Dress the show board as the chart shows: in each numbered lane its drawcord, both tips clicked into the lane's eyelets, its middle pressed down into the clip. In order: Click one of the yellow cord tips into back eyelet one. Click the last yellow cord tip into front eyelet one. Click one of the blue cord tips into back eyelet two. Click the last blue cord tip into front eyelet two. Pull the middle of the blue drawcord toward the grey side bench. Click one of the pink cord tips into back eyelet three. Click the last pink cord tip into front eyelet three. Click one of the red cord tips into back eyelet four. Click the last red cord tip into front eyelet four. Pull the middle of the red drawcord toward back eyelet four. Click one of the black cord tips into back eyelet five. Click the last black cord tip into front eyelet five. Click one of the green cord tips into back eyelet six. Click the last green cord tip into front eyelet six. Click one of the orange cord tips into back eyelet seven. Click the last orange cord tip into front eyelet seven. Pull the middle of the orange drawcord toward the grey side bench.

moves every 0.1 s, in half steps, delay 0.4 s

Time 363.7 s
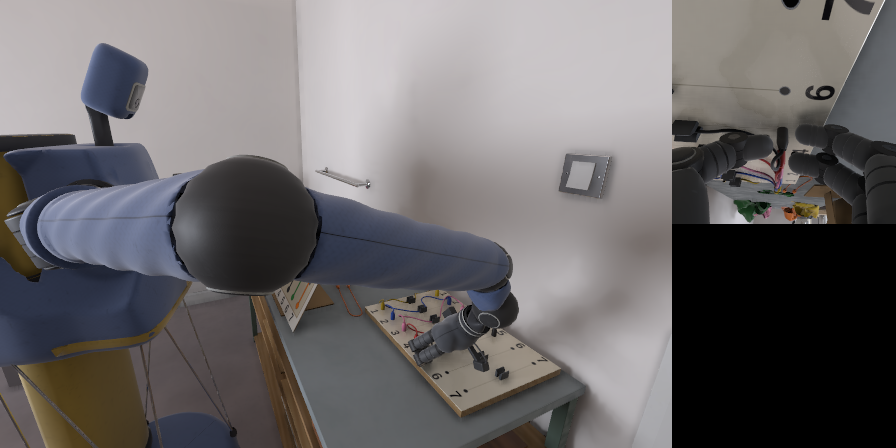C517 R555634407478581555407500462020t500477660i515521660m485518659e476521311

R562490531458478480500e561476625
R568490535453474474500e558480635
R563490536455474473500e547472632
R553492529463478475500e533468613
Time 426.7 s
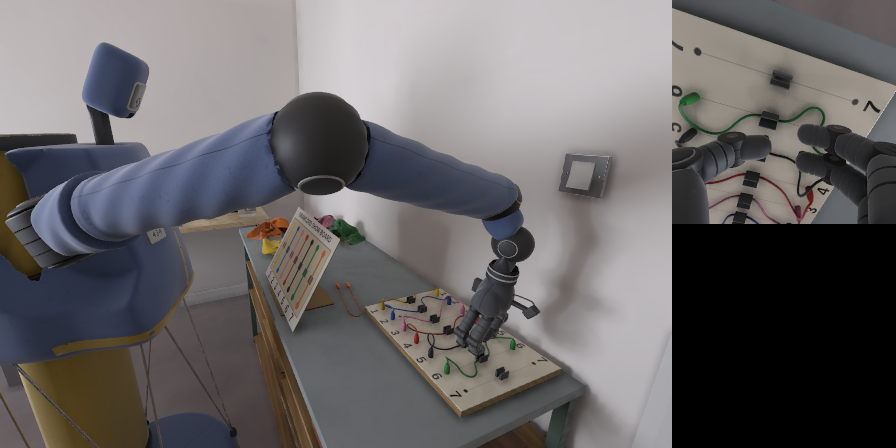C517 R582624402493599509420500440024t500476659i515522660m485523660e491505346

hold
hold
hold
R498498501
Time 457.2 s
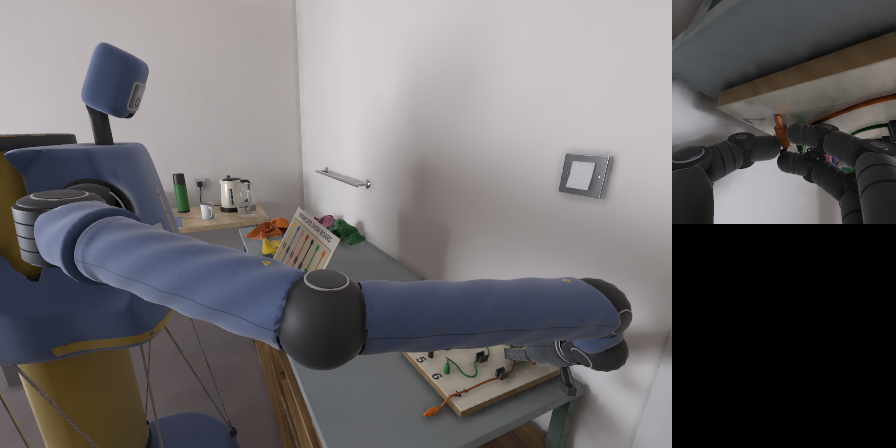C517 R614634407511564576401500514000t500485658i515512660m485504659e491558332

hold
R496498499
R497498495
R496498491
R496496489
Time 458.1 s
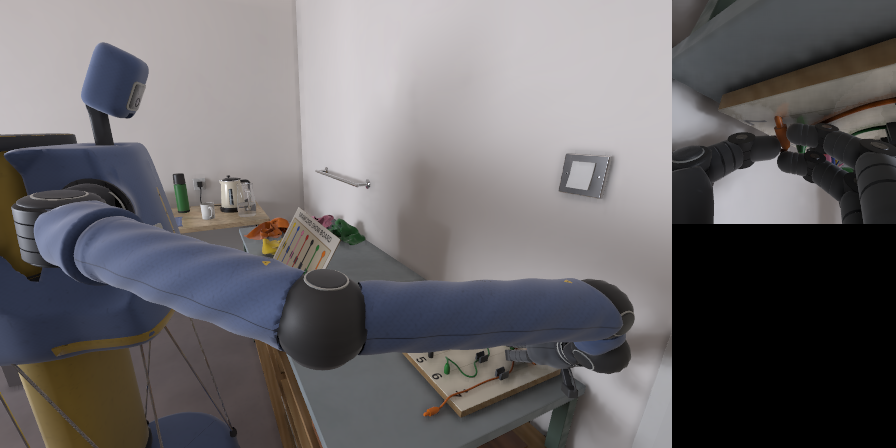C517 R614634405511564576401500514000t500485658i515512660m485504659e491558332

R497500487
R496502489496500501500
R498504493489500502500
R498506500483500502500t500502499m500500501
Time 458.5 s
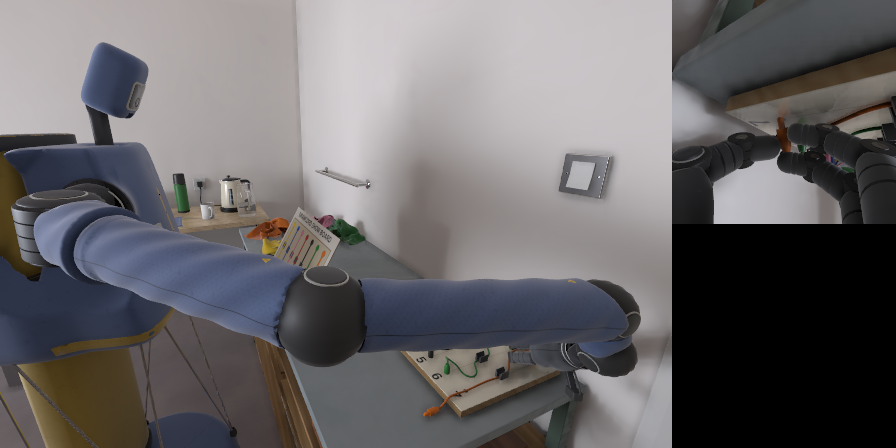C517 R614633403511564576401500514001t500485659i515512661m485504659e491557332

R497508503481500504500
R496508507481500504500
R497510505479500503500
R495514505479500503500
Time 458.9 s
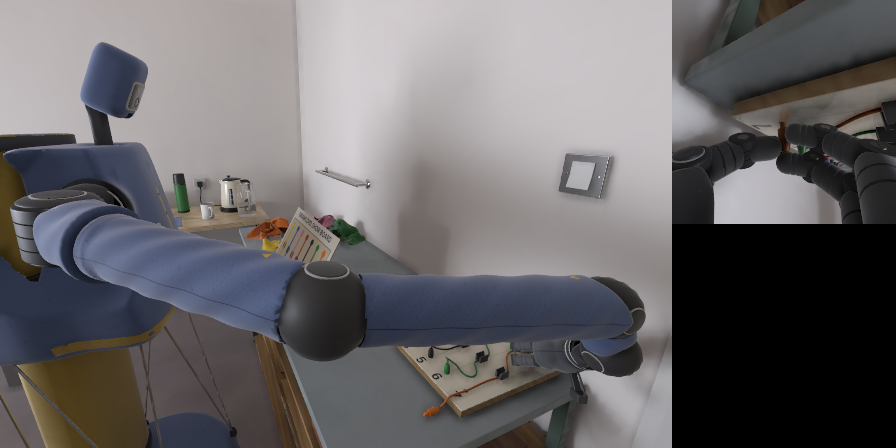C517 R614633400510567574401500514000t500486658i515510659m485503657e492555333

R495516505485500503500
R497518503489500502500
R495520503493500503500
R491520504495500503500
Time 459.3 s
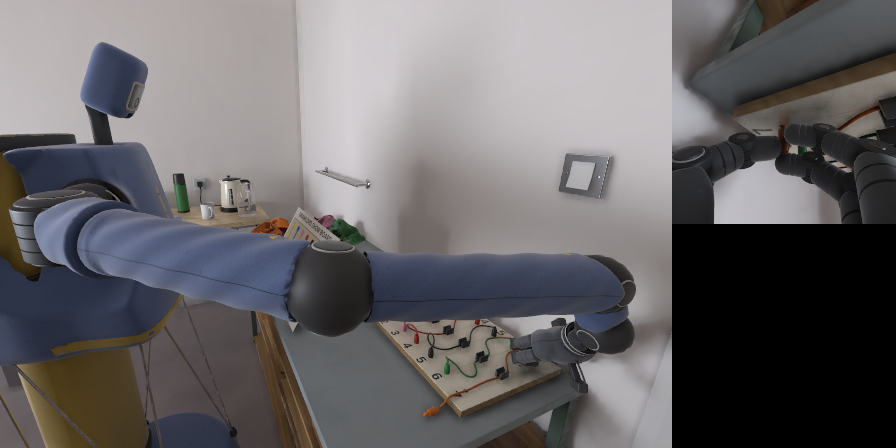C517 R614634400509576564401500514000t500486658i515509659m485502656e494550337

R491514504
hold
hold
R491508504t500503499i500501500m500505505
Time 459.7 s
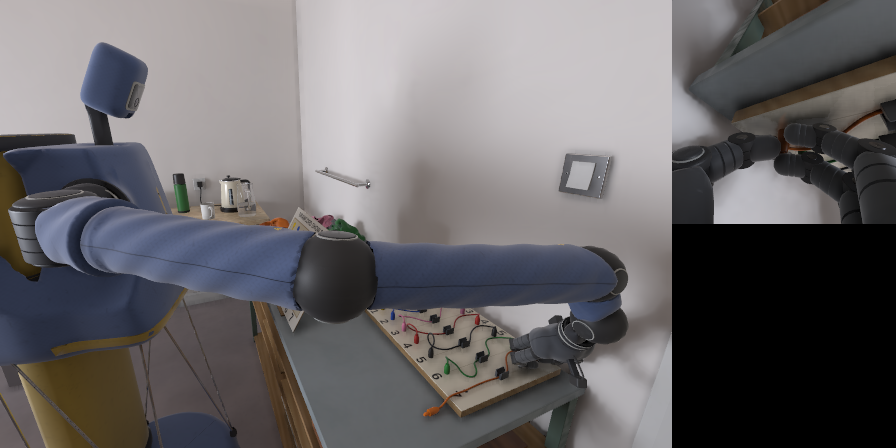C517 R615635401508580559401500514000t500485658i515509659m485501655e495548341

R491504504t500499500i500505501m500512506
R493498504t500494500i500510501m500515505
R493492503t500493500i500511501m500515504
R493476502t500494500m500520504
R493456503m500520505
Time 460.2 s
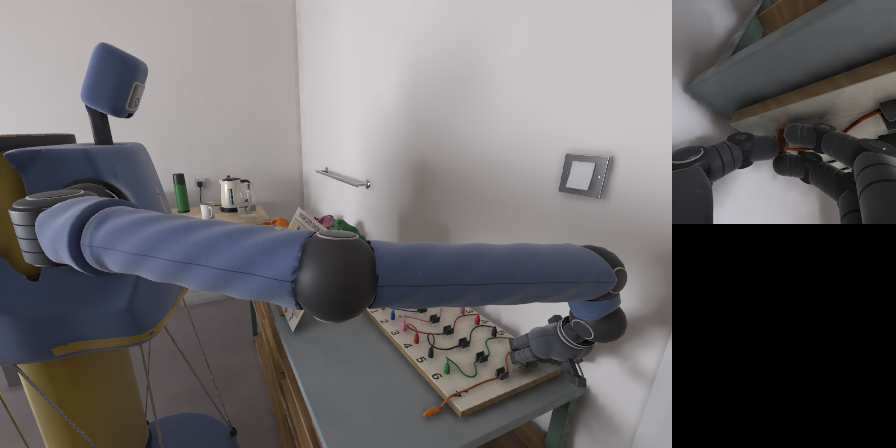C517 R614635401508581559401500513000t500484658i515509659m485500655e495548341

R493428503t500499500m500512503
R487408501498502500500m500501500
R471396493494510501500
R450396486487520503500m500497499
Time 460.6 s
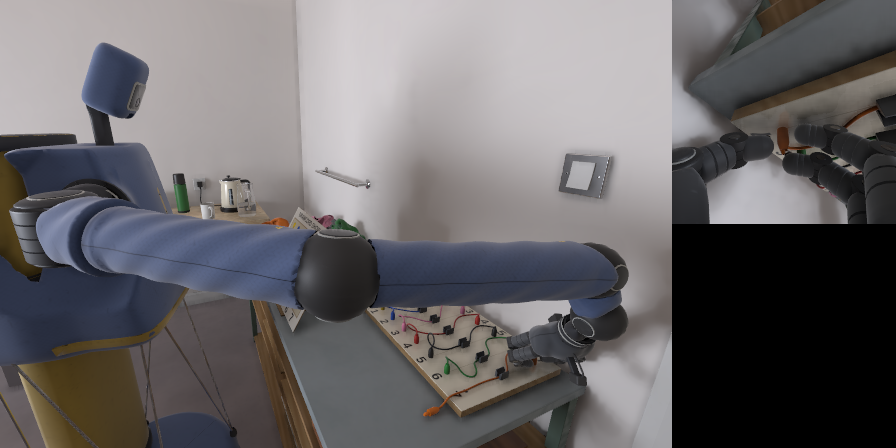C517 R614634401508581558401500514017t500478659i515520660m485514658e495546340

R426420472482530506500m500498500
R413446469478536507500
R400470462475540510500e447478422
R388486461474546514500e450470435
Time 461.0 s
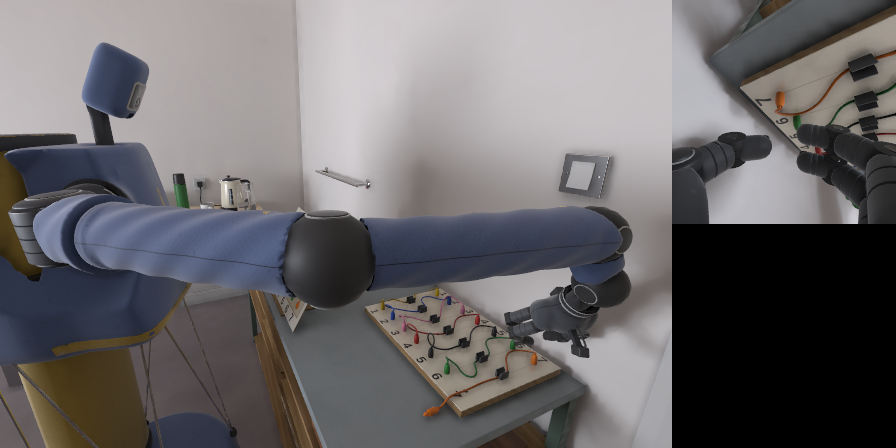C517 R612617400510582557401500517023t500476658i515521660m485524660e492538333

R381502457473550518500e456460450
R381512455474550523500e466440471
R387520458476550525500e474430488
R390526459477548525500e481422502
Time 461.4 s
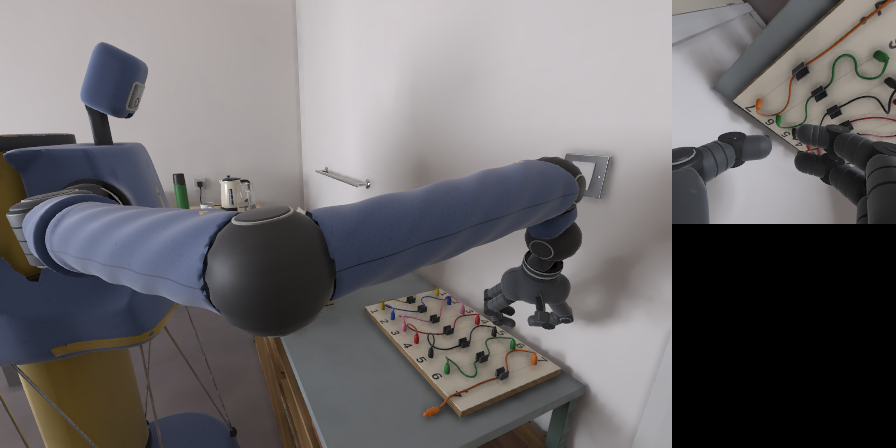C517 R595604393519590540409501541022t500476659i515522660m485522660e479532312

R400530462482544524500e486426509
R416530466486538523500e490434514
R431540471489530520500e499462514
R447552479492522517500e508496510
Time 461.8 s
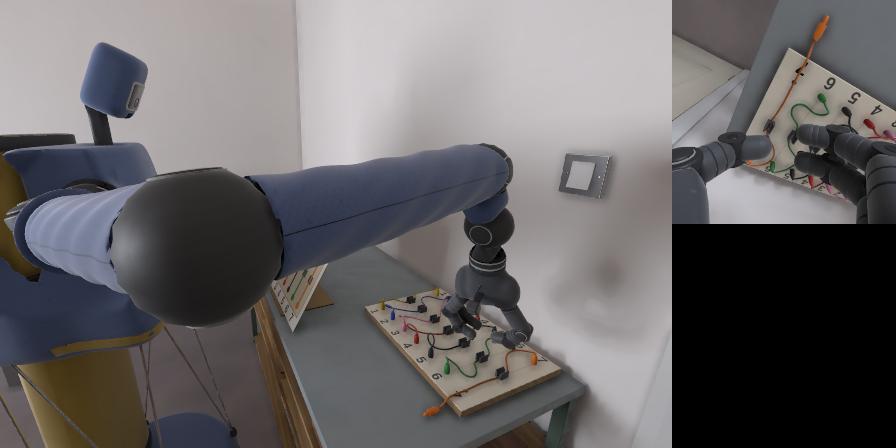C517 R571607383517597516430500572022t500476659i515522660m485522660e470520303

R466558486495514511500e511518505
R483548494496508507500
R492530500
R495510503
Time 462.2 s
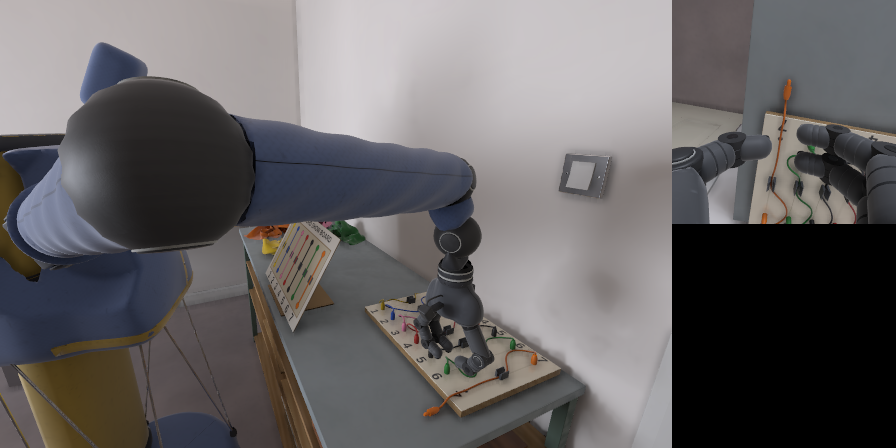C517 R552614374506600503453500588022t500477659i515522660m485522660e466507303

hold
hold
hold
hold
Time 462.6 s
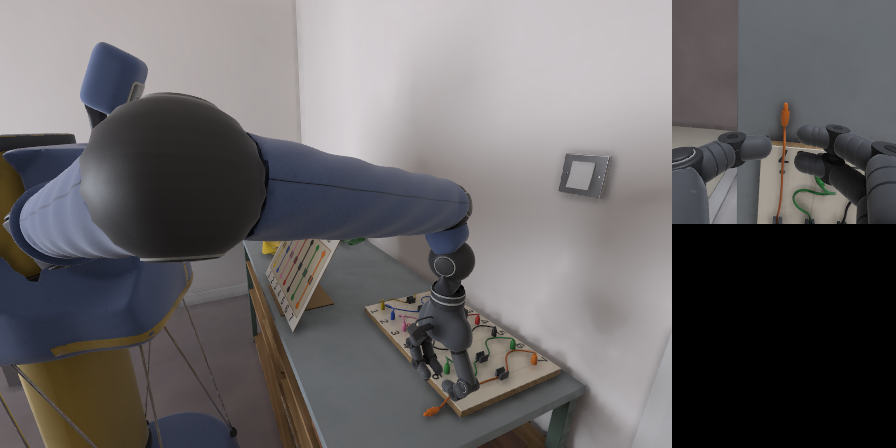C517 R548625372500600500459500591022t500477659i515522660m485522660e468510304

hold
R500498502
R500498500
hold
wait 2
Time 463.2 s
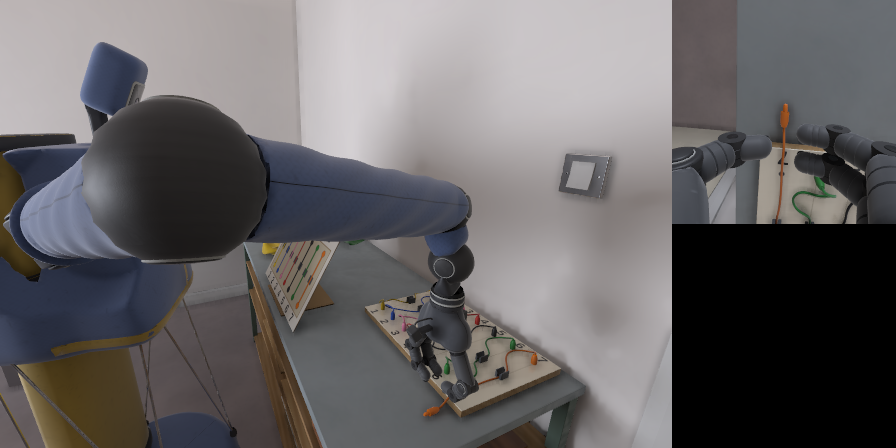C517 R548625372500600500459500591022t500477659i515522660m485522660e468510304

R497510503
R497526503500502500500
R500546502
R500556502500502500500
R497554503500502498500
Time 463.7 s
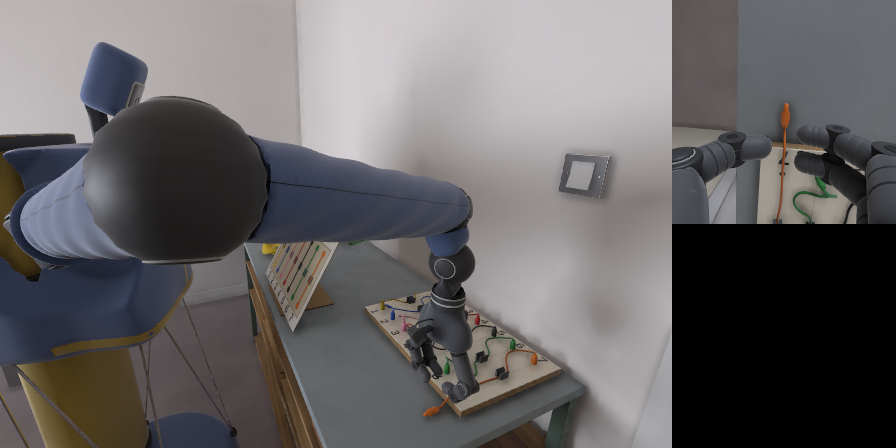C517 R548625372500600500459500591022t500477659i515522660m485522660e468510304

R497546503500502498500e508524502
R498532501
R498522501
R496510501
